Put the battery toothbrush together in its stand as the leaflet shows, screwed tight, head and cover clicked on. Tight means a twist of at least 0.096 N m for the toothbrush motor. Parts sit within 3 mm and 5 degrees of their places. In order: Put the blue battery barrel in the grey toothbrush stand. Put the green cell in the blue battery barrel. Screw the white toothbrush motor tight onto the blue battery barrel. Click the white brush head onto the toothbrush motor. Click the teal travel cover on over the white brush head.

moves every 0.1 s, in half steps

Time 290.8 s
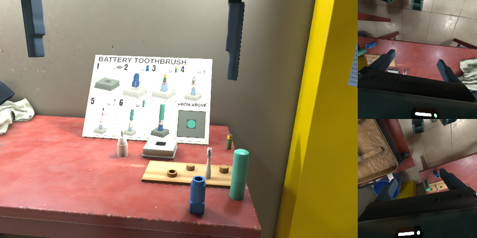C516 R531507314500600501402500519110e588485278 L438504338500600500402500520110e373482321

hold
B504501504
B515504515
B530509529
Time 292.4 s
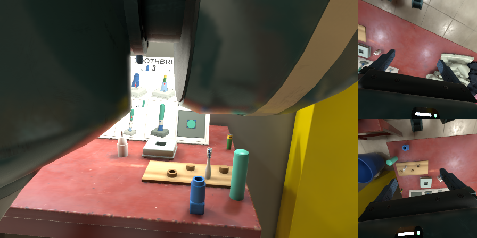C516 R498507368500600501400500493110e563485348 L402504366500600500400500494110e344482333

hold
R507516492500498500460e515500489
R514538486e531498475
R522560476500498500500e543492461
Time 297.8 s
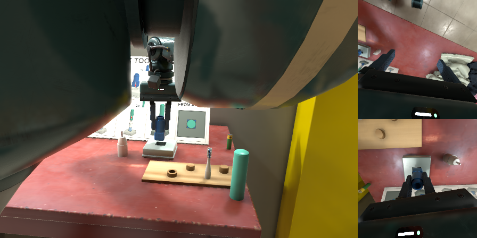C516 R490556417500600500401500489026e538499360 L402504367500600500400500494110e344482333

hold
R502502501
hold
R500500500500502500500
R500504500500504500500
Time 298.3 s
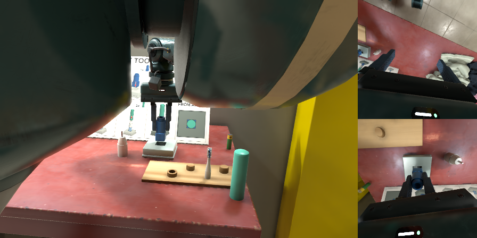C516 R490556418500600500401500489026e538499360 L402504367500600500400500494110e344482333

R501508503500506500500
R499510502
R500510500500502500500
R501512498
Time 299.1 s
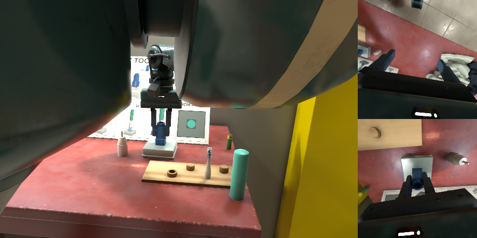C516 R490561418500600500400500492026e538501360 L402504366500600500400500494110e344482333

R500510500
R500510500
R500512500
R500512500
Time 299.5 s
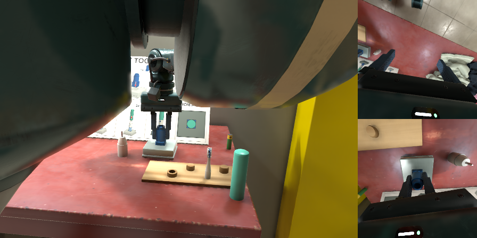C516 R490563418500600500400500492026e537502360 L402504366500600500400500494110e344482333

R500512500
R500508500
R500508500
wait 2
R500500500
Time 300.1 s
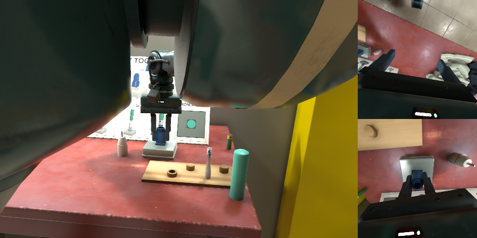C516 R490564418500600500400500492026e537502360 L402504366500600500400500494110e344482333

hold
hold
hold
R500502500500500500517
hold
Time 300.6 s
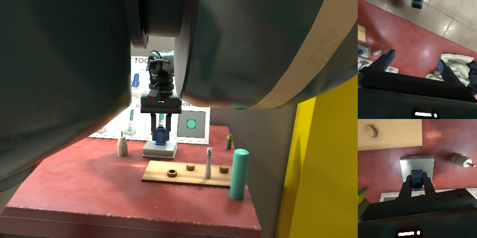C516 R490564418500600500400500492029e537502360 L402504366500600500400500494110e344482333

hold
hold
R500494500
R500480500
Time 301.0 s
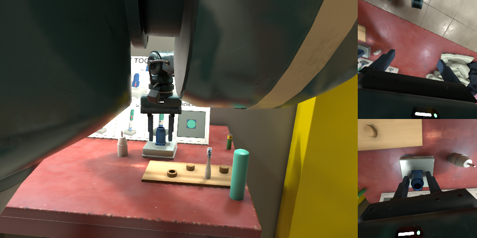C516 R490564418500600500400500492043e537502360 L402504367500600500400500494110e344482333

R504460500500502500500
R510436502500506500500
R523426507500510500500
R555448514500516500500
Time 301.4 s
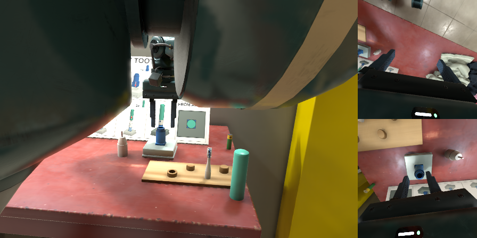C516 R492552418500600500400500496043e540497360 L402504366500600500400500494110e344482333

R582480520500518500500
R594498523500520500500
R593504525500520500500
R593508525500522500500
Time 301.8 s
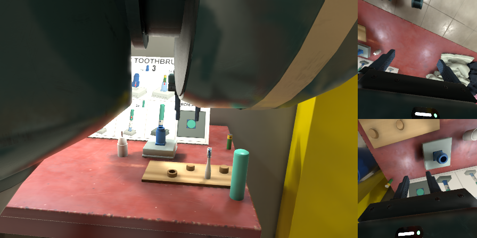C516 R511549423500600500401500511043e548495357 L402504366500600500400500494110e344482333

R594512523500522500500
R594516523500520500500
R591520524500520500500
R584524521500520500500
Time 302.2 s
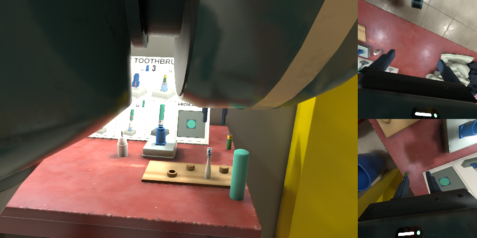C516 R531553427499600500403500526043e552496355 L402504366500600500400500494110e344482333

R570526518501518498500
R547524511501514498500
R525520507501510498500
R511512504
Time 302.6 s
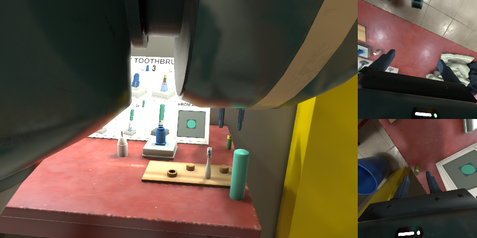C516 R542558430500600500407500536043e551497355 L402504366500600500400500494110e344482333

hold
hold
R499510497500500500486
R500522496
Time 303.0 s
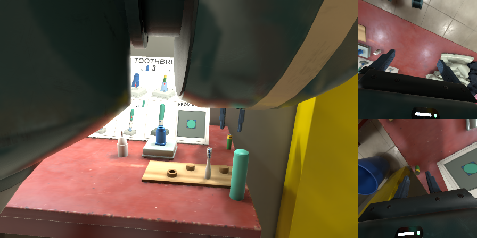C516 R543559430500600500407500537037e551498355 L402504366500600500400500494110e344482333

R500528496
R500524496
hold
hold
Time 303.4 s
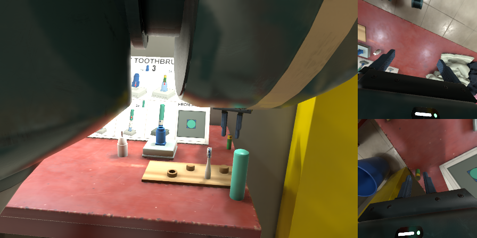C516 R543564429500600500407500537029e551500355 L402504367500600500400500494110e344482333

hold
R500500500500500500470
hold
hold
hold
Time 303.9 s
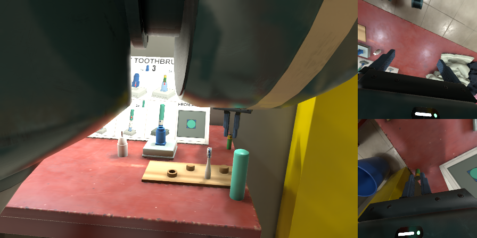C516 R543564429500600500407500537013e551500355 L402504366500600500400500494110e344482333

hold
hold
R499490502
R499468502
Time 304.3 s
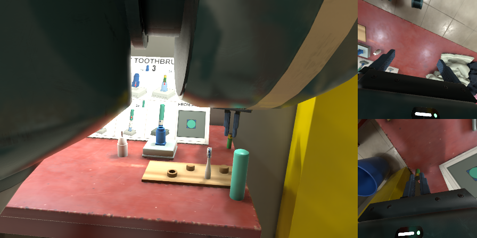C516 R543562429500600500407500537012e551499355 L402504367500600500400500494110e344482333

R484448496
R455436489
R427438483
R412448479
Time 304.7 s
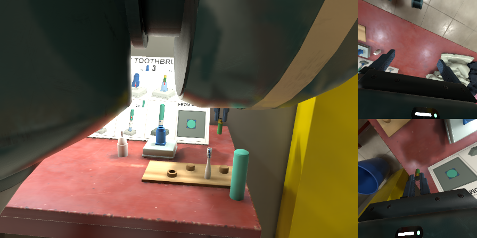C516 R531549427500600500407500537012e553495355 L402504366500600500400500494110e344482333

R404458477
R400462477
R400466477
R400468477
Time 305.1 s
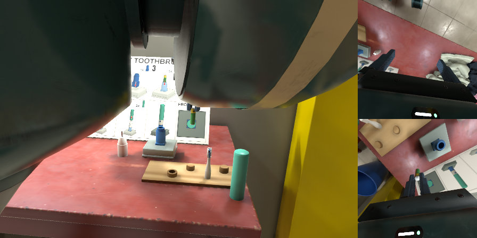C516 R510542422500600500407500537012e549492357 L402504366500600500400500494110e344482333

R404476477
R408482478
R425492482
R449502489
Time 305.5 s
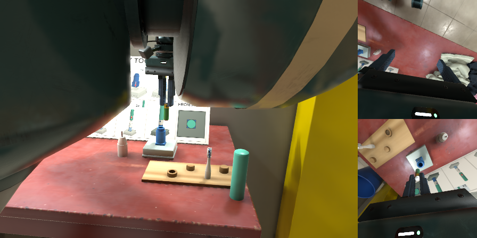C516 R492538418500600500407500537012e541491361 L402504366500600500400500494110e344482333

R472508494
R488506498
hold
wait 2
R500504500
